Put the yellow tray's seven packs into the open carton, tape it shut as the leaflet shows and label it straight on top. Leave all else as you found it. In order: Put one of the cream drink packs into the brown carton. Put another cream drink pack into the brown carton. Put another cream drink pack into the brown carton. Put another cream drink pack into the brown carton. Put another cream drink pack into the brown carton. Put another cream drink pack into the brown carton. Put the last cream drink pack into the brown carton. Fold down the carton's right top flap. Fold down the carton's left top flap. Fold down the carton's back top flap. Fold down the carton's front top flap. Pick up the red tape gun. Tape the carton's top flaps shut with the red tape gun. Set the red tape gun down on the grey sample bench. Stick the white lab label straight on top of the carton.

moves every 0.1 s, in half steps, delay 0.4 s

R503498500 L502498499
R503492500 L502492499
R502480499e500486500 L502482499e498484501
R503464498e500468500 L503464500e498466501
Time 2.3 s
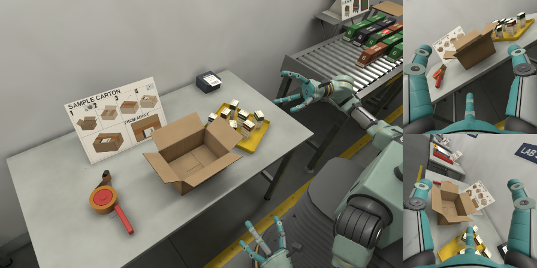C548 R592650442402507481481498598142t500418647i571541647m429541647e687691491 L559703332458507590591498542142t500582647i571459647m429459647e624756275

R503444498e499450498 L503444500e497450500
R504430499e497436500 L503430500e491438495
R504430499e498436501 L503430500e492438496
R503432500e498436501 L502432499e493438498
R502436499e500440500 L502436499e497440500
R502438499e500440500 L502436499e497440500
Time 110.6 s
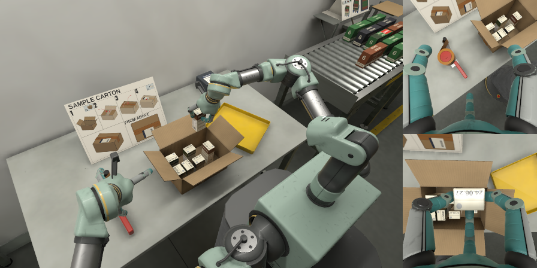C548 R513690446478593530597518514040t500463646i531517646m490505644e594628446 L455669350498577564585468541142t500582647i571459647m429459647e462651248

R503496500500500500500
R503496500
hold
R504498499i483481491m503497498
R504514499
R504534499
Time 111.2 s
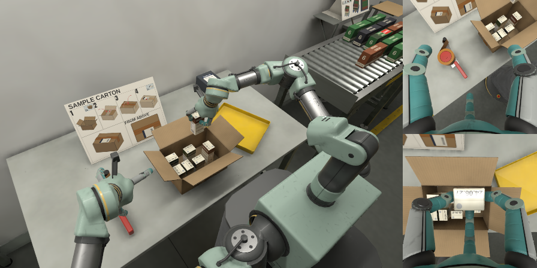C548 R512691445478593529597518514040t500463646i531517646m490505644e593628446 L456669350498577564585468541142t500582647i571459647m429459647e462651248

R504566499
R503590500
R503610500
R504618499500502500500
R504620499
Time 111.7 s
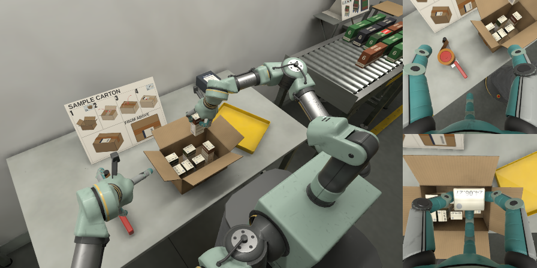C548 R512695445478593529597518514040t500463646i531517646m489505644e593631446 L456669350498577564585468541142t500582647i571459647m429459647e462651248

R506616498
R504600499500500500500
R504580499
R504562499
R504548499t501514496i487486494m502497499
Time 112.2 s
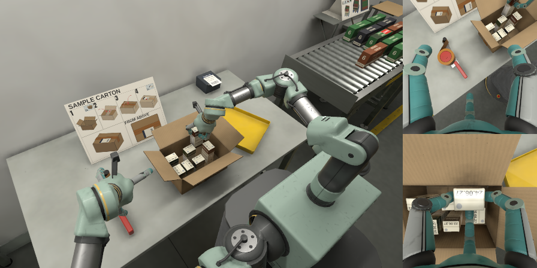C548 R512717445479593529598518513040t500463646i531517646m489505644e590645448 L456669350498577564585468541142t500582647i571459647m429459647e462651248

R504532499t500505499i496495499m501499500
Rt500499500i501500500m499501500
R503504500500500500500t500498500i502501500m498501500
Rt500497500i503501500m497502500
R503498498t500496500i503501500m496503500
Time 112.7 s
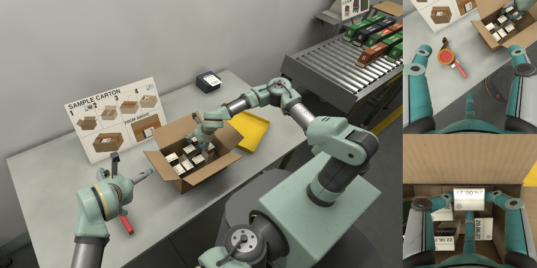C548 R512731445479593529598518513041t500463646i530518646m489505645e589654448 L456669350498577564585468541142t500582647i571459647m429459647e462651248

Rt500492500i508504500m482512501
Rt500495500i506504500m473517501
Rt500499500i503502500m471518500
Rt500504500i498499500m477515499
Rm486510498
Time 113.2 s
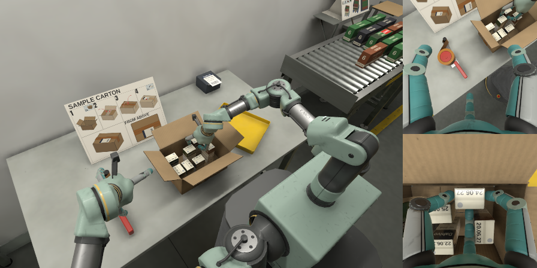C548 R512731445479593529598518513052t500457647i535520646m483509645e589654448 L456669350498577564585468541142t500582647i571459647m429459647e462651248

Rt500502500
Rm499502500
Rm503499501
Rm506497502
Rm508496502
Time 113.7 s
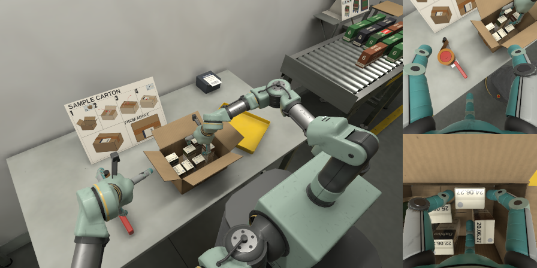C548 R512731445479593529598517513077t500458647i537521647m452528644e589654448 L456669350498577564585468541142t500582647i571459647m429459647e462651248

Rm508495501
Rm508495501
Rm507496501
Rm506497500
R504498502m505498500
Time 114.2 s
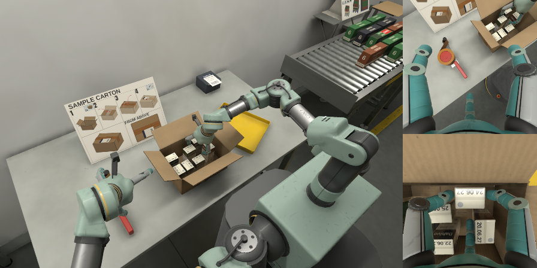C548 R513731445479593529598517513072t500458647i536521647m458525646e589654448 L456669350498577564585468541142t500582647i571459647m429459647e462651248

hold
hold
R503482500m501500500
R503462500
R503432500m499501500
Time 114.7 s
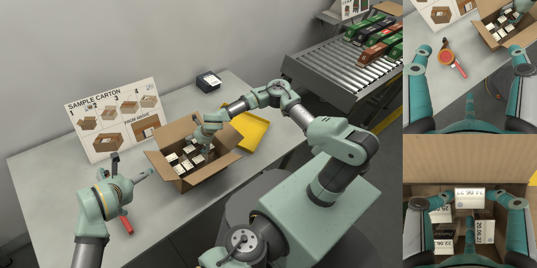C548 R513731445479593529598517513066t500458647i536521647m466520647e589654448 L456669350498577564585468541142t500582647i571459647m429459647e462651248

R503406500
R502380499
R506362501500498503500m499501500
R521356507500490503500m499501500
R539360518499482506500t500504500i496498500m504498500
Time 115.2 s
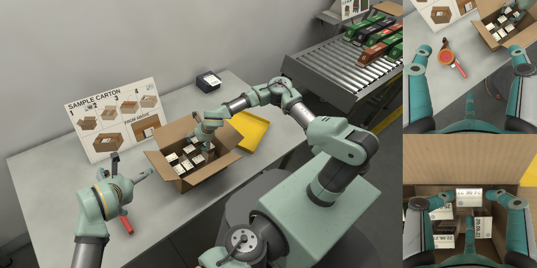C548 R513724446479593529598518513066t500458647i536521647m465520647e590649449 L456669350498577564585468541142t500582647i571459647m429459647e462651248

R563380529499472508500t500505500m504497500
R582404540499464511500t500505500i496498500m504497500
R593430545498460514500t500505500i496498500m504497500
R596446549498458514500t500505500i496497500m505497500
R598458548498456514500t500505500i496497500
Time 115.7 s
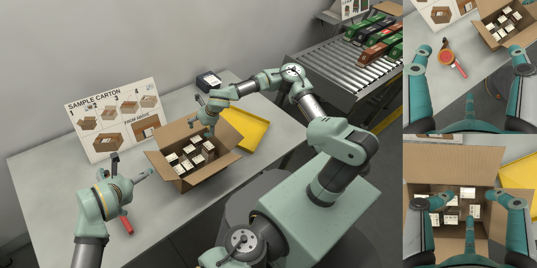C548 R518697448474593527595521522060t500462647i534519647m468519647e599634449 L455669350498577564585468541142t500582647i571459647m429459647e462651248

R598462548499456516500t500505500i496497500m505498500
R598466548499456516500t500505500i496498500m505498500
R599466550501456517500t500505500i496498500m505497500
R599468550502456516500t500505500i496498500m504497500
R599468552503456518500t500505500i496498500m504497500
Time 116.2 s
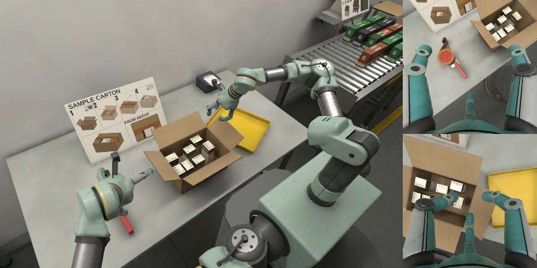C548 R533688456461590518585528545048t500468647i529516647m473515647e627634453 L456669350498577564585468541142t500582647i571459647m429459647e462651248

R598468551505458519500t500505500i496498500m505497500
R598468551505458519500t500505500i496498500
R599468550506458521500t500505500i496498500m505497500
R598468548507458522500t500505500i496498500m505497500
R598468548508460524500t500505500i496498500m505497500
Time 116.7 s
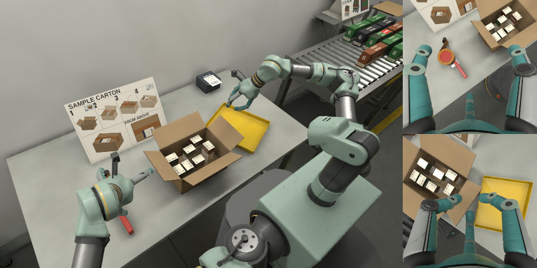C548 R551682466448585505565536567034t500476647i523513647m479512647e651640450 L456669350498577564585468541142t500582647i571459647m429459647e462651248

R596468549508460524500t500505500i496497500m505497500
R596468549508460524500t500505500i496497500m505497500
R596468549510460525500t500505500i496497500m505497500
R595468548510462525500t500505500i495498500m505497500
R590470544510464523500t500505500i495498500m505497500
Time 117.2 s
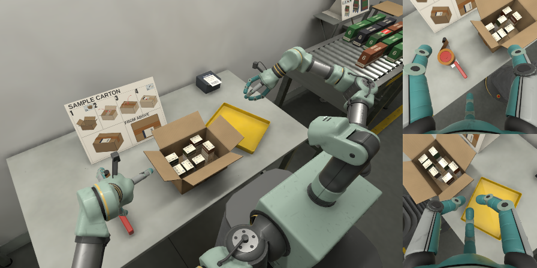C548 R569676475436577493540540582019t500484647i518510647m486508647e667645445 L456669350498577564585468541142t500582647i571459647m429459647e462651248

R575474538507468519500t500505500i495498500m505497500
R558480529507476515500t500505500i495497500m505497500
R536486517505484509500t500505500i495497500m504498499
Ri495497500
R508496501501496502500i495497499
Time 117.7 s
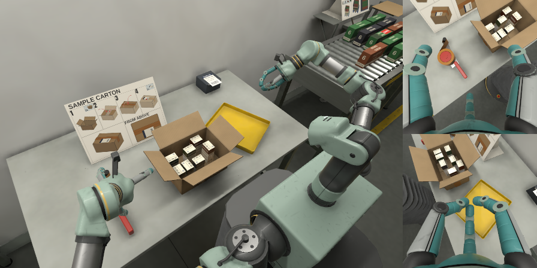C548 R586671484428567481512540591004t500491647i511507647m493504647e672647442 L456669350498577564585468541142t500582647i571459647m429459647e462651248

Rt500505498i496497498m506496497
R500498497t500506497i495497497m506495496
hold
hold
Rm507495496
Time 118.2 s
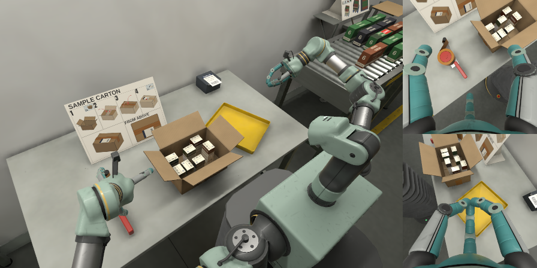C548 R591669486427564477504539592000t500493648i507505648m494504648e672647442 L456669350498577564585468541142t500582647i571459647m429459647e462651248

Ri495497497
R499498496t500505497m506496496
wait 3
B500501500
B500509500
Rt500504497 B501523501
R495494494 B502539501
B502550501
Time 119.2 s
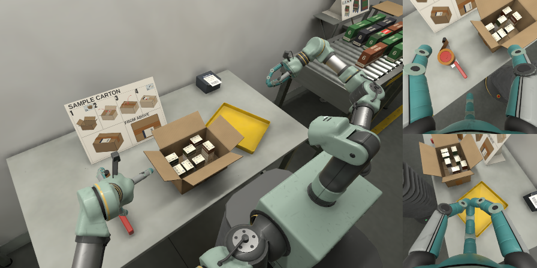C548 R590669486427564476504539592000t500494647i507505647m494505648e672647442 L456669350498577564585468541142t500582647i571459647m429459647e462651248

Rm506497497 B502556501
L497500492502500499500 B502554501
B502546501
L513492507 B501533501
B500517501
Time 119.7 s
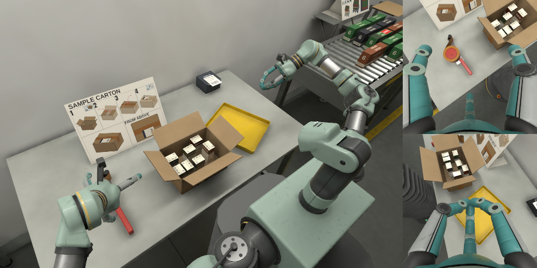C548 R576669476427564476504539592000t500493647i507504647m494504647e655647431 L442669341498577564585468541142t500582647i571459647m429459647e447651235

Rt500504498
hold
hold
hold
Rm505497497
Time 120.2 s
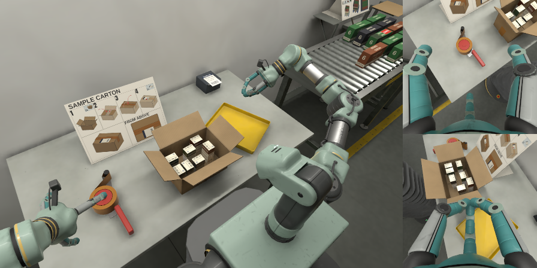C548 R560669465427565476504538592000t500493647i507504647m494504648e643647423 L427669329498576564585467541142t500582647i571459647m429459647e434651228

hold
hold
Rm505498497
hold
hold
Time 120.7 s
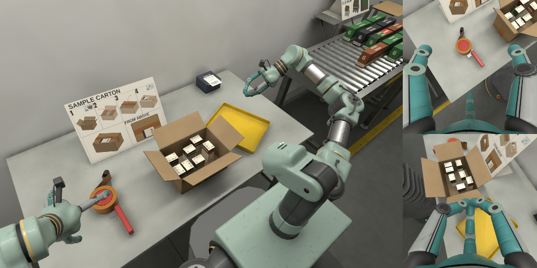C548 R562669466427564476504538592000t500493647i507504647m494504648e643647423 L428669330498577564585468541142t500582647i571459647m429459647e435651227

hold
hold
hold
R500504497e497506502 L500504497e498508504
R502516499e497518502 L502516499e498520504
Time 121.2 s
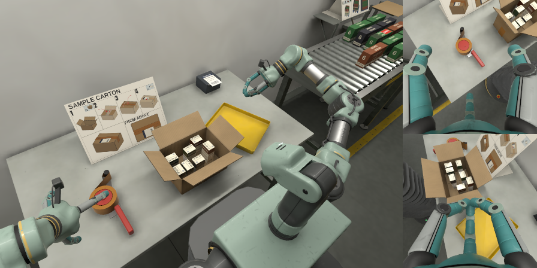C548 R562669466427564476504539592000t500493647i507504647m494505647e643647423 L428669330498577564585468541142t500582647i571459647m429459647e435651227

R502534499e497536502 L502534499e498536504
R500552497e497550502 L502552499e498548501
R500562497e498558501 L500564497e502554499
R500562497e498560501 L500564497e502556499
R502558496e498558501 L500560497e500556500
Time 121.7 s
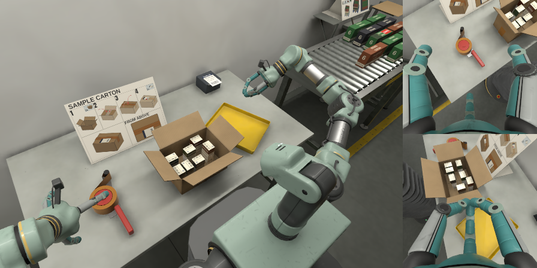C548 R562671466427564476504538592000t500493647i507504647m494505647e643649423 L428670330498577564585468541142t500582647i571459647m429459647e435653227

R502550496e497554502 L502552496e498558504
R502552499t500503498e497556502 L503552498e496560505
R502552499e495556504 L502552499e496560505
R502554499e495556504 L502554499e496558505
R500552497e497556502 L502552499e496556505
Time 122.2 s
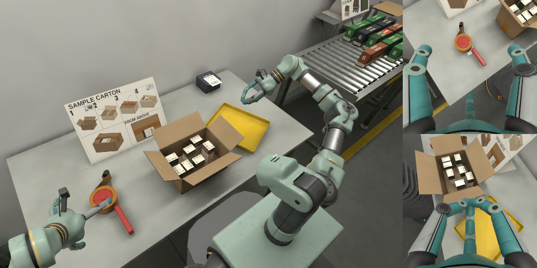C548 R562682466427564476504539592000t500493647i507504647m494505647e643660423 L428682330498577564585468541142t500582647i571459647m429459647e435663227

R500550497t500504498e497554502 L500550497e496556505
R500540497e494550502 L500542497e493558508
R500526497e494536502 Le495544509
hold
hold
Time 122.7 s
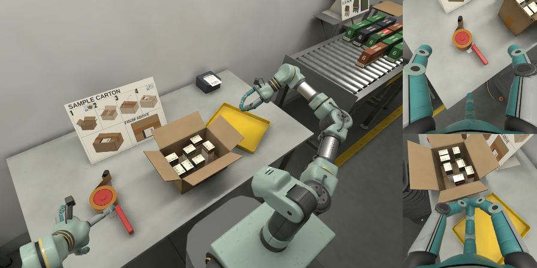C548 R562693466427564476504539592000t500493646i507504647m494504647e643671423 L428693330498577564585468541142t500582647i571459647m429459647e435674227

hold
hold
R502500499 L507498512503502500500
L512492531504506499500
L520486558509510498500
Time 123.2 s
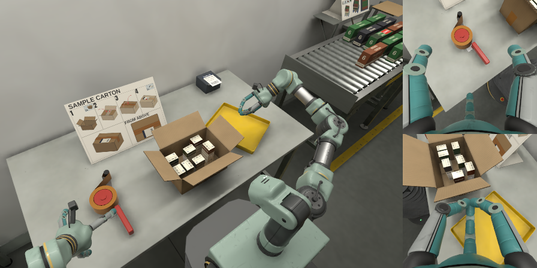C548 R562697466427564476504539592000t500493646i507504647m494504647e643675423 L428697330498577564585468541142t500582647i571459647m429459647e435679227

L526480583512514499500
L534474605516518498500
L540470623518520497500
L543468634520522497500
L545466640522524496500
L545466640522524496500
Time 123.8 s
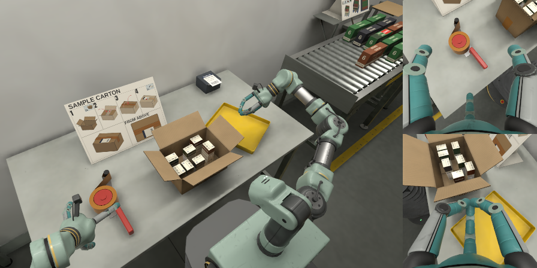C548 R562697466427564476504539592000t500493646i507504647m494504647e643675423 L431695339502574567587465536142t500582647i571459647m429459647e429682238

L546466641522524496500
L545466640520524497500
L545466640520524497500
L545466640520524497500
L544466638522522496500
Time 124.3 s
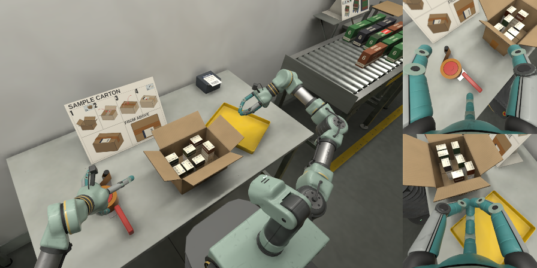C548 R562697466427564476504539592000t500493646i507504647m494504647e643675423 L439689365514565575590460518142t500582647i571459647m429459647e420686263

L541470628520520497500
L537472613518518497500
L530478588514514499500
L522482564512510499500
L514488537
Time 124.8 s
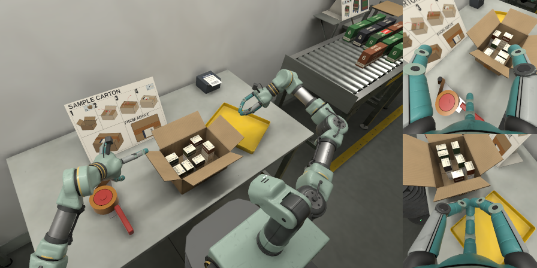C548 R562698466427564476504539592000t500493646i507504647m494504647e643675423 L447683392528554579590456498142t500582647i571459647m429459647e419689290

L506492518504504499500
hold
hold
hold
hold
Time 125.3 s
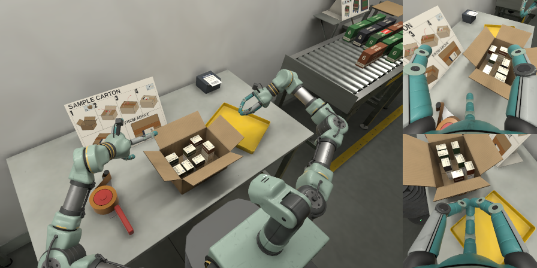C548 R562698466427564476504539592000t500493646i507504647m494504647e643675423 L453679407535548580589456487142t500582647i571459647m429459647e422690302

R498518494 L504518499
R498540491 L507540502
R493568488 L512568506e507554502
R485584484 L517586509e508562501
R476594478 L525594516502500499500
R465590471 L534590521
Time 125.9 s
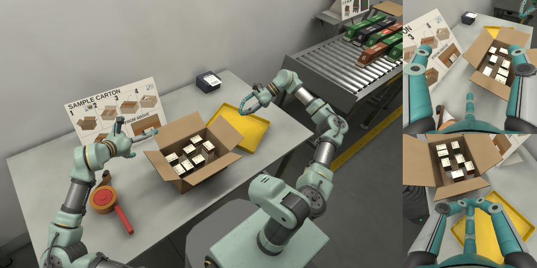C548 R562699466427564476504539592000t500493646i507504647m494504647e644676423 L453680408536547580589456486142t500582647i571459647m429459647e422691302

R451562460 L550562532
R435528449 L566528543500498503500
R425490442 L580494552499494511500
R421466437 L588472555494488522500
R419452438 L586466552493484533500
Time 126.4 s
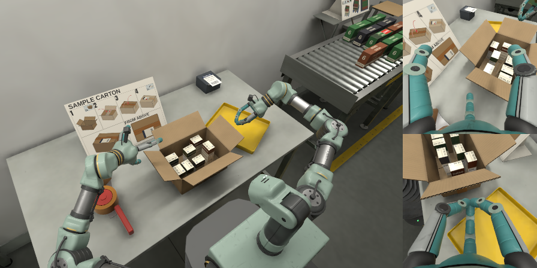C548 R558715463427564476504539592000t500493646i507504647m494504647e645682422 L457696411536547581588456486142t500582647i571459647m429459647e424702303

R418450437 L581466549491480540500
R417466435e462484519 L571476543486478544500
R416484434 L566482543484478545500
R419516438t500511494i486491491m515492490 L560494542479478544500m503504502
R429542444t500519488i476486481m524486480 L556502543477478543500
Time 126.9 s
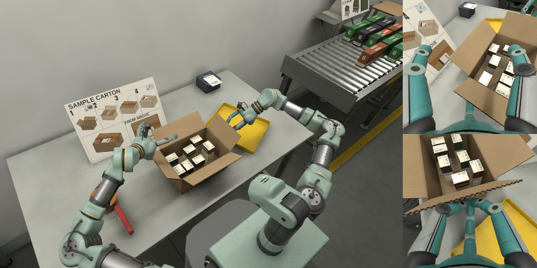C548 R544713453427564476504539592000t500493646i507504647m494505647e642681424 L472696422526553581594466492142t500582647i571459647m428458646e428694319

R443556456t500519487i475485479m525485478 L551510544473480541500m504505502
R457556465t500522485i473484476m527484476 L550518545471480540500m505506503
R473542475i473484477m527483477 L547528544468482540500m505506503e611414591
L548536546467482539500m505506503e625424590
Rt500522486 L548550546466482534500
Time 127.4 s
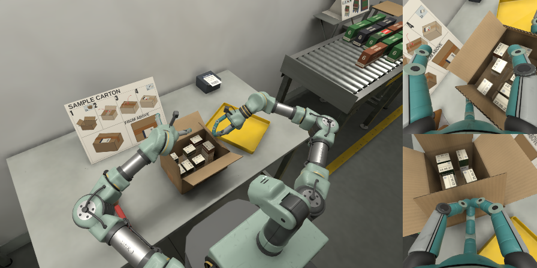C548 R529714442427564476504538592000t500495645i506504646m496505646e636681427 L483695430498566575600494508142t500582647i571459647m426456645e440674338

Rm527482476 L548562546468484530500m505505503
Rt500523486 L543568540476488521500
Rt500520487i476486480m525484479 L537566532m505506503
Rt500514492i483490488m518489487 L527560522494496505500
Rt500507496i491494494m510493494 L521550514m506508503
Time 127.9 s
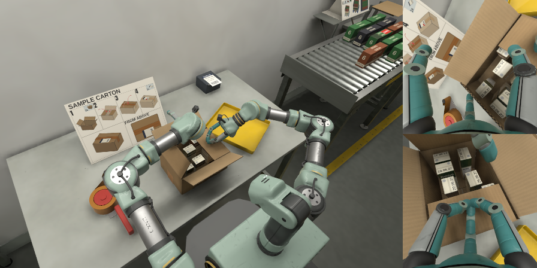C548 R525719439427564476504538592000t500495645i506503646m496505646e634682428 L491702439472576558596522518142t500582647i571459647m428458646e463660354

Rt500501499i498498498m503497498 L513534507
Rm503498498 Lm505508503
Rt500502498 Lm503507502
L500506497
Lm501505501
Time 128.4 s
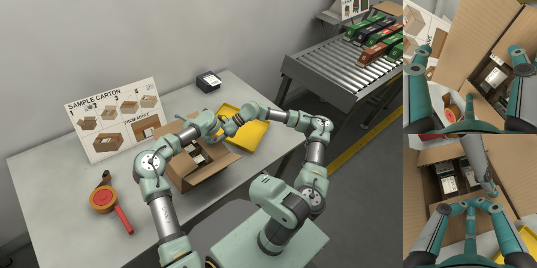C548 R525720439427564476504538592000t500495646i507504646m496505647e634682428 L497713444463579550593532519142t500582647i571459647m430458647e474664361

hold
Lm499504500
R503502500
R514488505i497497498 Lm498503500
R527472512
